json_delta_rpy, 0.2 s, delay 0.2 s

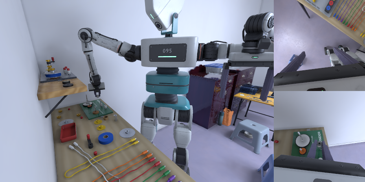R -53 -620 107, -54 -38 -75, -57 82 0, 21. L 349 311 318, 0 0 -100, 0 -100 0, 128. Base. Camera 935 52 515, -91 -27 -32, -28 96 -3

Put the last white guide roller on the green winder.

{"right": {"position": {"x": -1.6, "y": 1.2, "z": -7.1}, "rotation": {"roll": -0.2, "pitch": -0.2, "yaw": -0.4}, "grip": 0.08}}
